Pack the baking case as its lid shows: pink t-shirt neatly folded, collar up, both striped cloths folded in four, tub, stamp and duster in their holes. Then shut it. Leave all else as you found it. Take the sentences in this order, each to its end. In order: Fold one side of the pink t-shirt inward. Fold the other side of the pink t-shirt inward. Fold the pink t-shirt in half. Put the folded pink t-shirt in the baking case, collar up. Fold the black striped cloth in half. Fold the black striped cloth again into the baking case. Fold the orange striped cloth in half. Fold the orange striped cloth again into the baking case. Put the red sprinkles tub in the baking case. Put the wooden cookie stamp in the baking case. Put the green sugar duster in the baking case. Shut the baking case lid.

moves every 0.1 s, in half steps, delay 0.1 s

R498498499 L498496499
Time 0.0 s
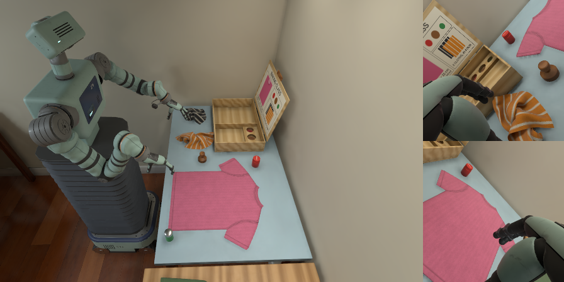C544 R451698411500600500600500500080t513490603i518589604m503590605e387713421 L459708510500600500400500500081t513510603i518411604m503410605e400696568

B503497500
B512490501
B523482502
L507500490 B533474502
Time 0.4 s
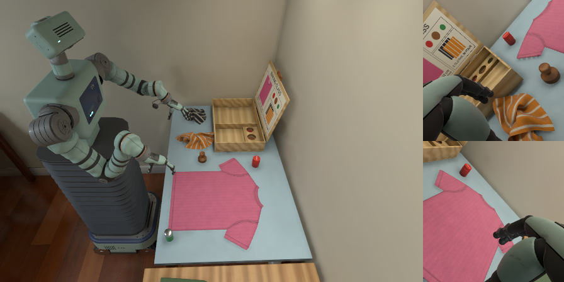C544 R453698410501600499600499501080t513490603i518589604m503590605e390713419 L461707509501600499400501500081t513510603i518411604m503410605e403696566

B540468503
B545464503
R501498498 B545464503
B542467503
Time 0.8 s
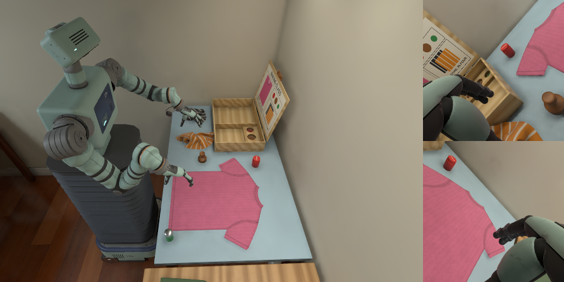C544 R474699394500600500600500501080t513490603i518589604m503590605e407713405 L481708494500600500400500499081t513510603i518411604m503410605e419696553

B536472502
B527478502
B516487501
hold
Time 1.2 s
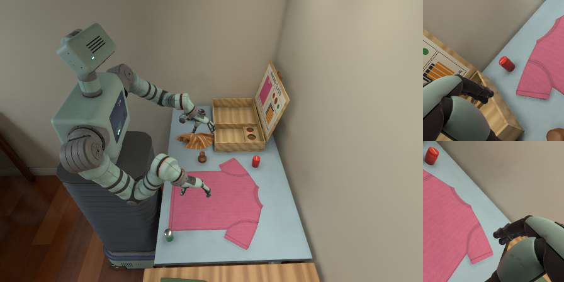C544 R489699384500600500600500502080t513490603i518589604m503590605e423713394 L495708483500600500400500498081t513510603i518411604m503410605e434696541

hold
hold
hold
hold
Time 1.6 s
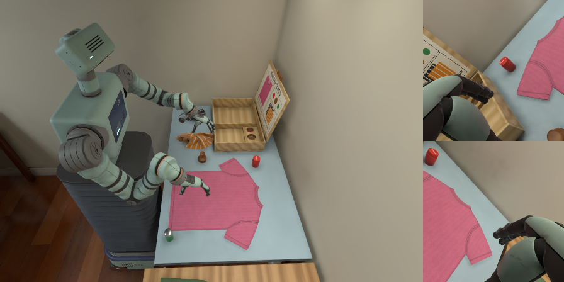C544 R488698385500600500600500502080t513490603i518589604m503590605e425713393 L494707484500600500400500498081t513510603i518411604m503410605e435696540

hold
hold
hold
hold
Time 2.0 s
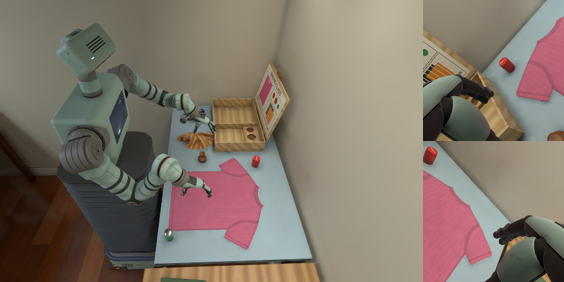C544 R489699384500600500600500502080t513490603i518589604m503590605e425713393 L495708483500600500400500498081t513510603i518411604m503410605e436696540

hold
R508502516498492499500t500501500i500499500m500499500e498504473 L492500494500506500500t500499500i500501500m500501500
R518506532497486498500t500502501i500498501m500498500e499506446 L488502486500512500500t500498501i500502501m500502500
R521508541497482498500t500506502i500496501m500497500e502504431 L483504482500516500500t500494502i500504501m500503500
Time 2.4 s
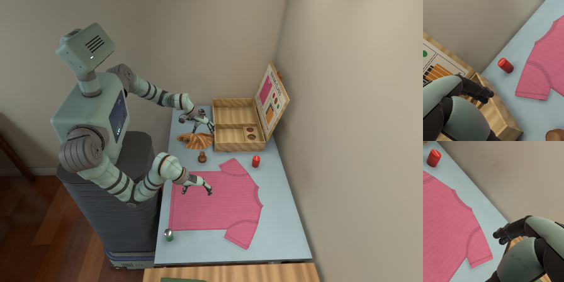C544 R490699387501600499600500506080t513490603i518588605m503589605e425713391 L494708482500600500400500501081t513510603i518412604m503411605e435696540

R524510548498478496500t500503501i500498501e508498423 L479504481500520500500t500497501i500503501
R524510554498476496500m500498500e517490422 L477504480500522500500m500503500
R528512559498474496500t500502500i500498500m500497500e525482431 L476506479500522500500t500498500i500502500
R531514564498472496500t500503501i500497501m500499500e530482458 L474506478500524500500t500497501i500502501
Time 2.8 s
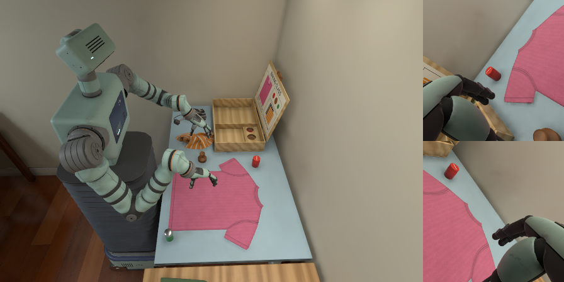C544 R496702398503600496597498522080t513494605i518586605m503586605e427713375 L490710478500600500401500517079t513506605i518415605m503414605e434696541

R532514567498470496500t500511502i500493501m500497500e531484486 L473508477500526500500t500489502i500507501m500503500
R534514571496468495500t500502500i500497500m500496500 L473508477500526500500t500498500i500503500m500504500
R536514575496468495500t500505500i500497500m500497500 L471508475500528500500t500494501i500504501m500503501
R537516576496466495500t500495499i500503499 L469508474497528500500t500505499i500497499m500502500
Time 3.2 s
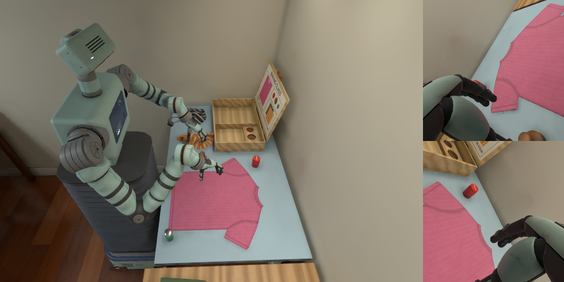C544 R504706413507600494590497544068t513500606i518580606m503583605e434709371 L484712473500600501407500536068t513500606i518421606m504417605e432697542

R537516576496464495500t500500499i500498499m500495500 L469508474497528500500t500500499i500501499m500505500
R539514578496466495500t500501499 L468508473500530500500t500501499i500500499m500504500
R538514579496466495500t500502499i500496500m500495500e548470516 L468508473500530500500i500502499m500505500
R538516579498464493500t500503499i500496500m500496500e549464515 L471508472500530500500t500498499i500504500m500504500
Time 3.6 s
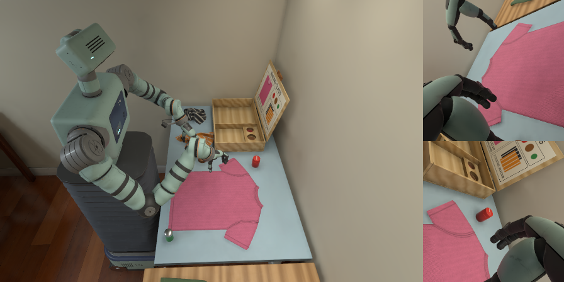C544 R513710430511599492575496566065t513500605i518578605m504578605e443704374 L478714467501600500417500556067t513500605i518421606m504422605e430697543

R539516578498464493500t500504500i500495500m500495500e554456511 L471508472500530500500t500497500m500505500
R537514576496466495500i500498500m500499500e555452517 L469508474499528502500t500497500i500505500m500504500
R537514574496468495500t500511500i500494500m500496500e556448523 L469508474499528502500t500496500i500504500m500505500
R534514571496468495500t500502500i500498500m500498500e551446529 L472508474500528500500i500504500
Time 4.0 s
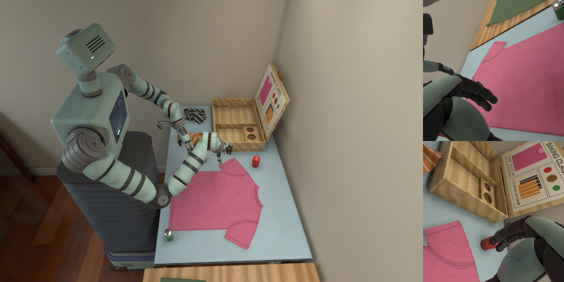C544 R521714448517598492556497583058t513504605i518574605m504574605e455695378 L471717461500600500432500573059t513498605i518425605m504427605e430697543

R533512568496470495500t500502500i500498500e546444538 L474508475500526500500t500496500i500505500m500504500
R531510564498472496500t500511499i500492499m500494499e535450550 L473508477500524500500t499496500
R529510560498472496500t500503500i500496500m500495500e524458561 L474506478500524500500t499496500i500504500m500503500
R527508556499474494500t500506500i500496500m500497500e517460566 L476504479500522500500t500496500i500503500
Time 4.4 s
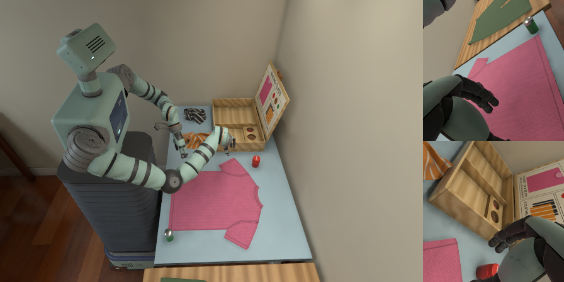C544 R529718462521598493536499593044t513512604i518568605m504570605e465683387 L466719456501600500447500585050t513493605i518431605m504431606e431698542

R524508551498478496500t500498500m500499500 L479504481500518500500t500496500i500503500m500503500
R520508546498480496500m500499500 L482504484499516502500t500496500
R516506538498482496500 L485504486499514502500i500502500
R509500522 L489500491500508500500t501489499i500508499m500505499
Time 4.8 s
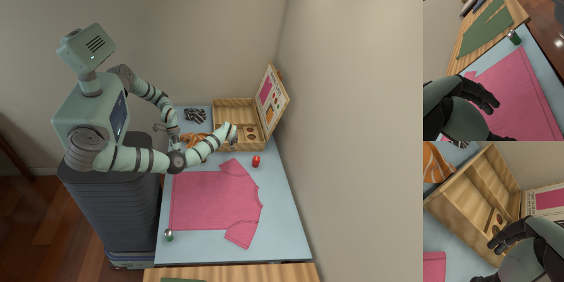C544 R535721474524597495520500598042t513512604i518567605m504568605e468674402 L462721452500600500460500592043t513489605i518434605m504434606e432698540

R501496506500498497500 Lt500498500i500502500m500501500
Li500499500m500499500
hold
hold
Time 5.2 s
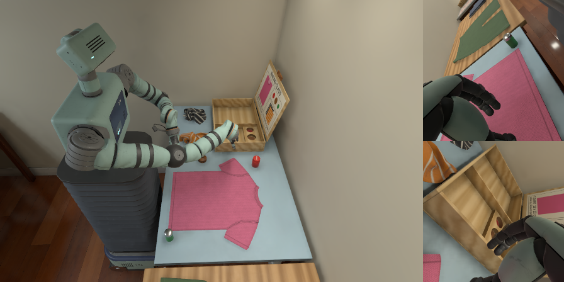C544 R536721476526596495517500599042t513512604i518566605m504567605e468671407 L461721451500600500462500593037t513485605i518436605m504435605e432698540

hold
R497496498 L498496499t500501500
R495494496
L498496496
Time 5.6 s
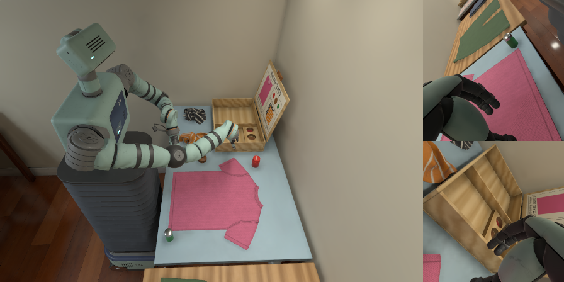C544 R536721475526596495517500599042t513512604i518566605m504567605e468671407 L461721452500600500462500592040t513487605i518435605m504434605e432698540

R495496496
hold
hold
R497498498 L497500498
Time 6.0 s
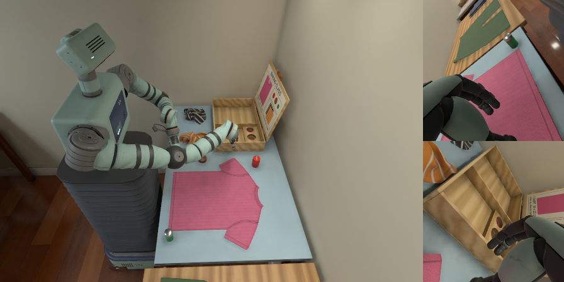C544 R535721475526596495517500598042t513512604i518566605m504567605e468671406 L461721451500600500462500592040t513487605i518435605m504434605e432698540

R497508498e503510500 L497510498e516498509
R497524498e504532501 L498524499e528502516
R498538499502500501500e503550502 L500538500e529514515
R500548500e503556502 L498546499e523524513
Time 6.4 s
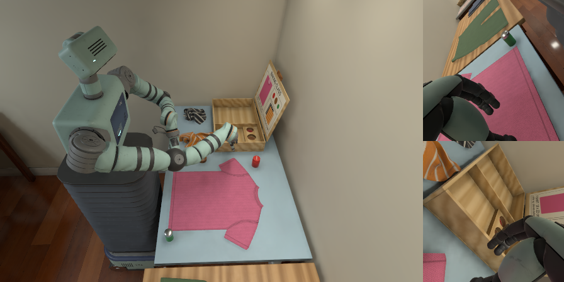C544 R535725475526597495517500599042t513512604i518566605m504567605e468675406 L461725451500600500462500592040t513487605i518435605m504434605e435698541

R498546499500500500500e504556498 L498544499e521528509
R497538498e506554495 L498538499e521530506
R497534498e506552495 L498534499e519532505
R497532498500500500500e506552495 L497534498e519532505
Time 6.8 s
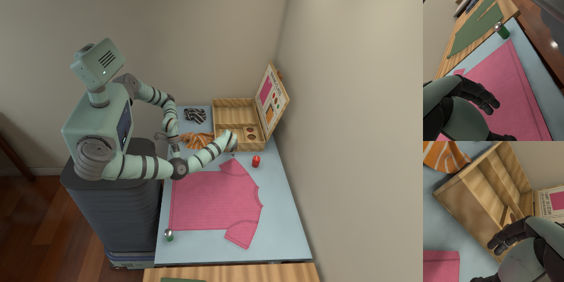C544 R535736475525597496517500599042t513512604i518566605m504567605e469687405 L461736451500600500462500592040t513487605i518435605m504434605e439704544

R497532498e509552494 L497534498500500503500e520534503
R498534499e509554494 L498536499e520536503
R500534497e510556493 L498536499500500500500e520536503
R498532496e509556492 L498534499e520536503
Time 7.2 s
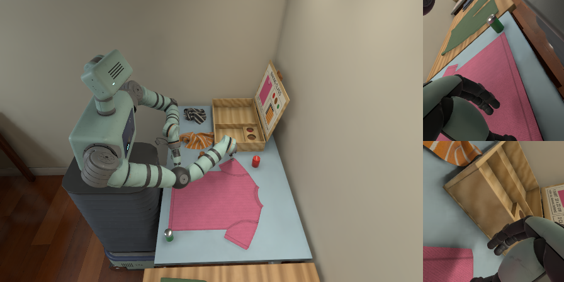C544 R535745475525597495517500599042t513512604i518566605m504567605e470700404 L461744451499600500462500592040t513487605i518435605m504434605e443712544

R497530498e509556492 L500530497e523534503
R497520498e512552491 L498522499e529530502
R498504499501500498500e510532493 L497508498501502498500e524514501
R498494499 Le513500500
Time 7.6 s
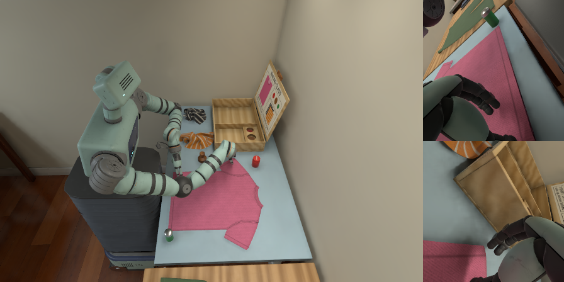C544 R535751475525597495517500599042t513512604i518566605m504567605e472713401 L461751451499600500462500593040t513487605i518435605m504434605e448720545

hold
hold
hold
R500506497500500503500 L500504497500498500500
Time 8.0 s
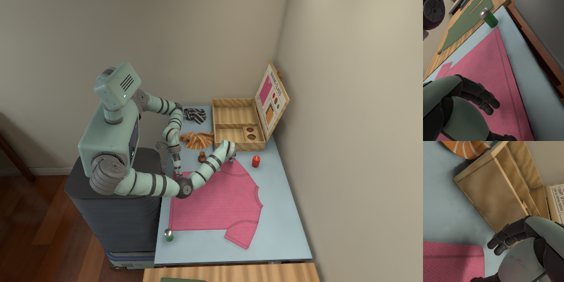C544 R535750475526597496517500599042t513512604i518566605m504567605e473714401 L461750451500600500463500593040t513487605i518435605m504434605e450720545

R501510496504500505500 L502508494
R499510494505498506500 L500510493
R496512495504498508500 L499512492
R498512496504500508500 L499512492
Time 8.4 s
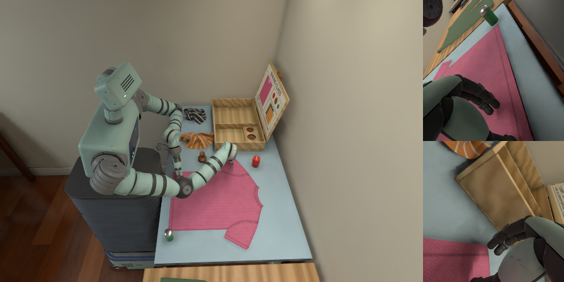C544 R536753475522598498516498599042t513512604i518566605m504567605e473714401 L461753450500600500462500592040t513487605i518435605m504434605e449721544

R498508496504500505500 L498508493
R498504496 L498504496
R498500499502500501500 L500500497
hold
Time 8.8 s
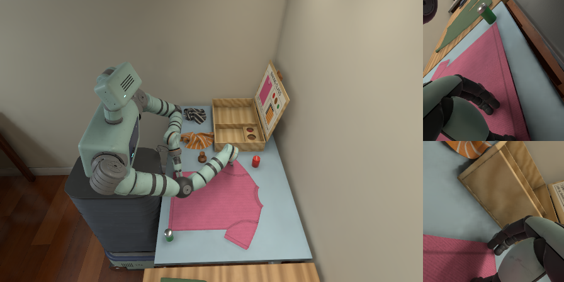C544 R536755474518598500516497599042t513512604i518566605m504567605e473714401 L461755449500600500462500592040t513487605i518435605m504434605e449723543

R497496498
hold
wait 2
R498500499 L498500499
R498502499 L498502499
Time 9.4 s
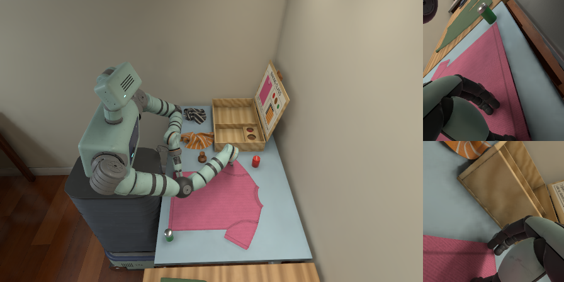C544 R536755474518598500516497599042t513512604i518566605m504567605e473714401 L462755449500600500462500592040t513487605i518435605m504434605e449723543

R498502499 L498504499
R498502499 L498504499
R498502499 L498502499
L498502499
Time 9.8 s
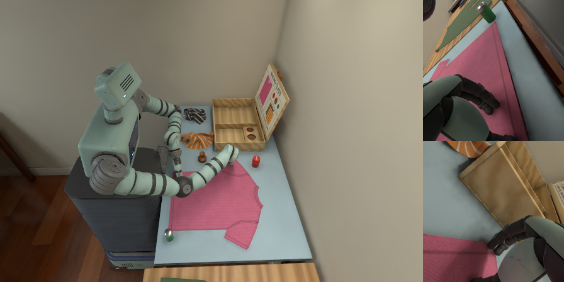C544 R536755475518598500517497599043t513511604i518566605m504567605e473713402 L462756449500600500462500592040t513487605i518435605m504434605e448723543

hold
R500502497t500502500i500499500m500498500 L498502499500500500500t500499500
R498502496t500508500i500495500 Lt500494499i500503500m500502500
R498502493t501516498i500490499m500495500 L500502497t501488498i500507499m500504499
R498502493t502526494i500483496m500492498 L499502494t502479496i500513498m500507499
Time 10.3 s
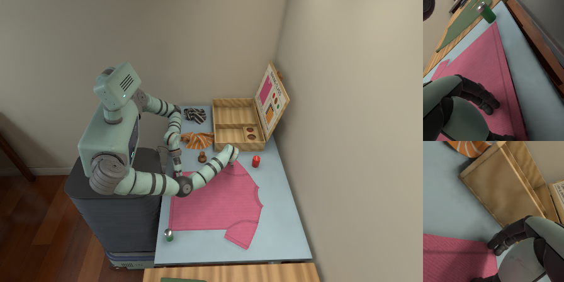C544 R536756474518598500516497599040t513512604i518565605m504566605e473713402 L461756449501600500462501592039t513486605i517435605m504434605e448723543

Rt503527492i500482496m500490498 L499502494t502474492i500518496m500510498
R496502495t502517495i500488497m500491498 L500502497m500509498
R498500493t500505499i500496500m500495500 L498502496t500491497i500509498m500506499
R498500493t500498502i500500501m500499501 L498500496t499502502i500502500m500502501
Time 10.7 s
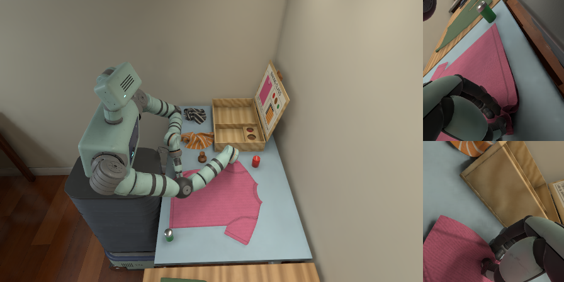C544 R536756474518598501516496599004t514536599i518549602m504556603e472714401 L462756448500600500462500592003t514463599i518450603m504444603e448724543

R498502493t499490504i500505502m500502502 L499500494t499504503i500501501
R498502493t499486504i500508502m500504502 Lt499506503i500498501m500499501
R498502493t499487503i500507502m500501501 L499502494t499509503i500495502m500498502
R498504493t499489502i500507502 L501502496t499511503i500493502m500497502
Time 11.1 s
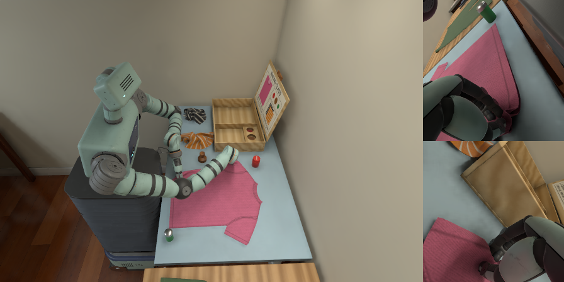C544 R535756473518598501516496599011t513530603i517551604m504556605e472715400 L462756448500600500462500592004t513466601i517451603m504447603e448724542

R499504492t500495502i500502502m500498500 L501502496i500494502m500499502
Rt500503500i500501500 L501504496t500509502i500495502m500499502
R498504493t501512498i500495499m500497499 L501504496t500504501i500499501m500501501
R499504492t502521493i500488496m500494498 L502504497t501498500m500499500
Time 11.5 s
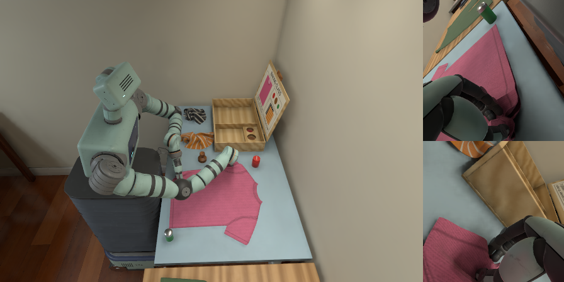C544 R535756472518598501516496599019t512524604i517555605m504556605e472715400 L462756447500600500462501592013t512473603i517447604m504447605e449724541

Rt504524490i500485495m500492497 L502504497t501489497i500505498m500502499
R499500494t503519491i500487495m500492497 L501504496t502479493i500510496m500504498
R498500493 L499502494t503476489i500514494m500507497
R496502492t503516492i499488495 L499500494t502482492
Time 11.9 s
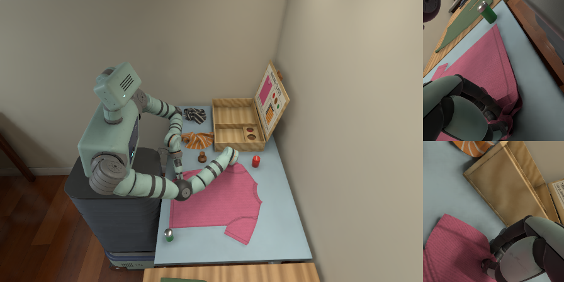C544 R535756471518598501516496599000t513537601i518549603m504550603e472715399 L463756446500600500462500592003t513466602i517451603m504449604e450724540

Rt503517492m500495499 L499500494
Ri499487495 Lt502483492i499512496m500505499
Ri499486495 L498502499m500506498
Rt503518492m501494498 Lt502482491i498513495m500507498
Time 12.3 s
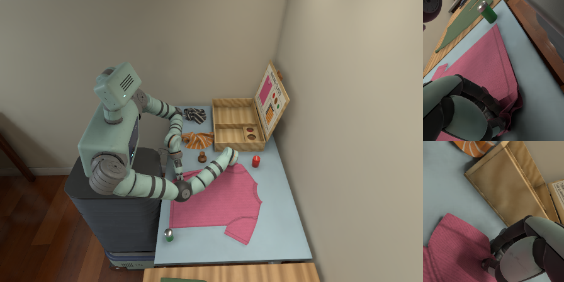C544 R535756471518598501516496599000t513537601i518550604m503549604e472716398 L463756446500600500462500592000t514464602i519452604m503450604e450724539

Rt503518491i499485494 Lt502481491
Rt503519490m500494497
Ri500484494m500493497 Li499514494m501507497
Lt503480490
Ri499484494
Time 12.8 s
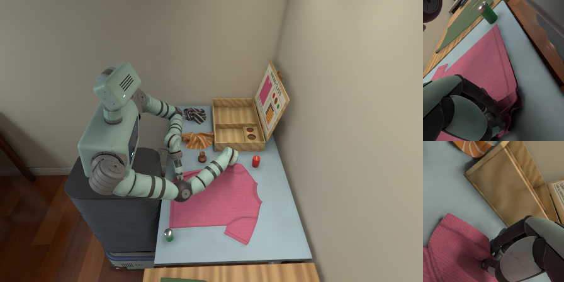C544 R535756471518598501516496599000t513537602i519548604m503548604e472716398 L463756446500600500462501592000t513464602i517452604m504451604e450724540

R498504496t503520490
Rm500493497
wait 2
R499496494m501493497 L498498499
R499488492497500500500t503521489 L498494499
R500478487i496485493 L498488496i499515494
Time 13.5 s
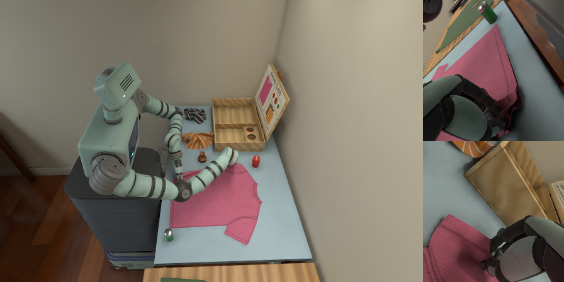C544 R535755470518598501516496599000t513537602i520547604m503548604e472716398 L463756446500600500462500592000t513464602i517452604m504451604e450724540

R497470485 L496482495
R495466481m500492496e510492477 L495480494
R497464478m500492496e516486467 L495480494502502501500m500507497
R498464473506496499500e516486459 L496480492506508502500
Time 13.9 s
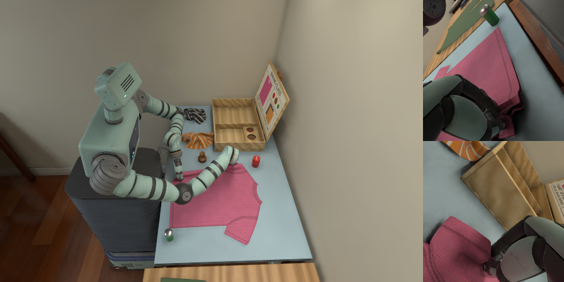C544 R535750467518598500517497599000t509537602i514548604m504549605e473715394 L463753445500600500462500592000t512464602i516452604m504452604e452724539

R498466466511492499500e507494458 L499480489509514502500
R499464462513490500500 L498482486510516503500i501516493m500507497
R499466459513490500500 L497484485510516503500
R498468456513492500500 L495486486510514503500t503479489
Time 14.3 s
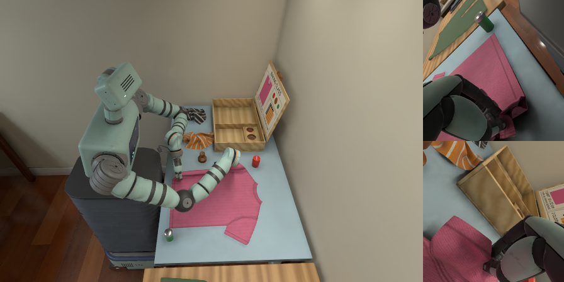C544 R535743461518598507512491599000t509537602i514548604m503549605e475714384 L462749443499600506470494595000t513464602i517452604m504452604e459719534

R500470457511494499500 L495486486508512503500m500508497
R499476462508494499500 L498488486508512503500i495513494
R499480469508494499500 L499490489506510502500
R499486482 L498494493t502479489i495514493
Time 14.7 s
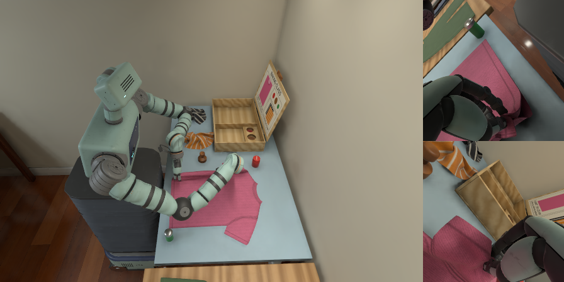C544 R535737452519597516506482598000t509537602i514548604m503549605e474715376 L462747440497599513480487597000t514463602i521453604m504452604e466715529

Li498515493
R497498500
Li501516493
hold
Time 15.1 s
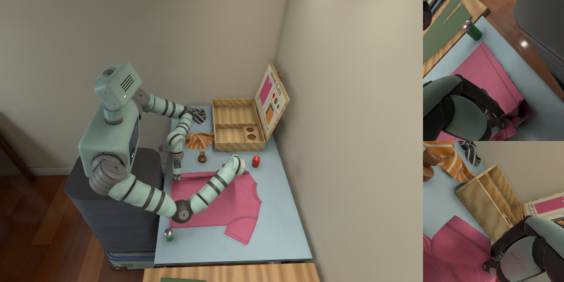C544 R536735449519596519505480598000t509537602i514548604m503549605e474715374 L462746439497599514482486597000t512463602i519453604m503453604e467714527

hold
Lm500508496
R499498502
hold
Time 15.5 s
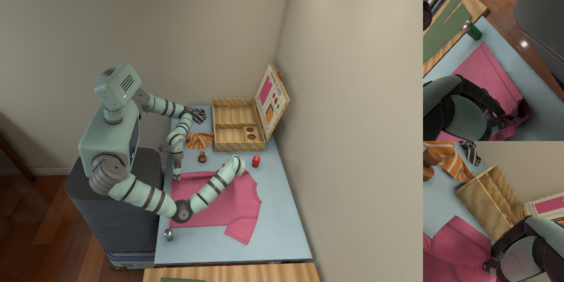C544 R536736449519596519505480598000t509537602i514548604m503549605e474715374 L462746439497599514482486597000t512463602i518453604m503453604e467714528

hold
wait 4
R497498485503498500500 L498498496503504500500
R496498469504496501500 L499498492507506500500
R497496458507496500500 L497498488510508500500
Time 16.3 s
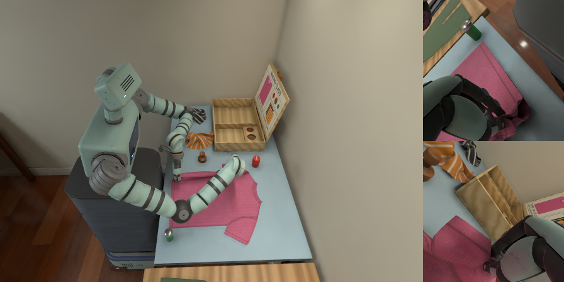C544 R536736448518596519504479598000t509537602i514548604m503549605e474715373 L462746439497599514483485598000t512463602i518453604m502453604e468714527

R496496452509496502500 L497498485510508500500
R496500449510496503500 L497498485510508500500
R497500448512494501500 L497498485510510500500
R497500445512494501500 L497500485512512501500
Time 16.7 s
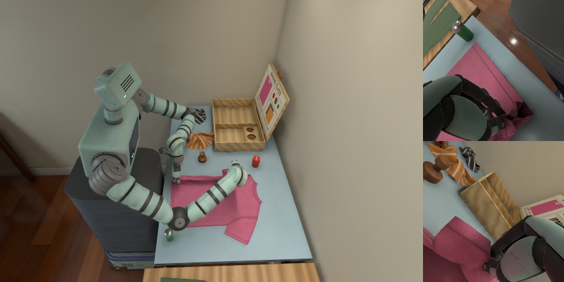C544 R535736438516595526502473596000t509537602i514549604m503549605e471717367 L462747436498598522489478597000t512463602i518453604m502453604e472711521

R497502445510494503500 L498500483512512501500
R497508445510494503500 L498502483512510501500
R496516446510494503500 L498504486511506499500
R496524449508494503500 L497506488511506499500
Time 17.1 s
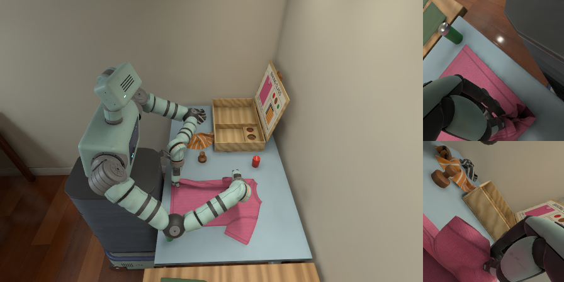C544 R535737426513593535498465594000t509537602i514549604m503549605e467719360 L462747433499595531498469595000t512463602i518453604m502453604e476708513

R496530452508494503500 L495508486510506500500
R497534458509494502500 L497510488507506500500
R498536463507494500500 L497510490507506500500
R497534468506496502500 L496508492508504499500
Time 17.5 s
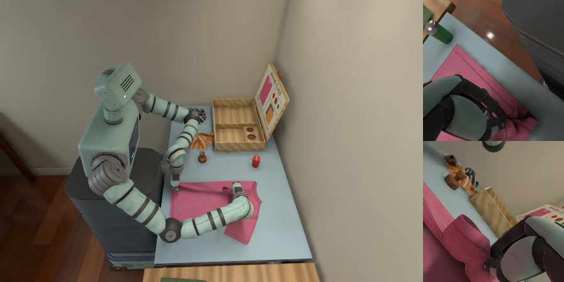C544 R535744415510590542494458591000t509537602i514549605m503549605e465720358 L462750430501592538502462592000t512463602i518453604m502453604e477706506

R497526475503496502500 L498506493506504499500
R497514488502498501500
L499500502
hold
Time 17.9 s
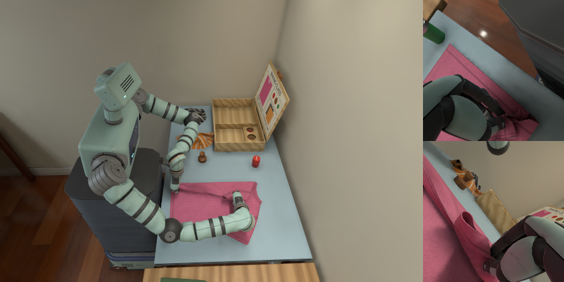C544 R535750410508588546492455589000t509537602i514549604m503549605e465721358 L462751428502591542505458590000t512463602i518453604m502453604e478706502

hold
hold
hold
hold
R498494503 L498496503
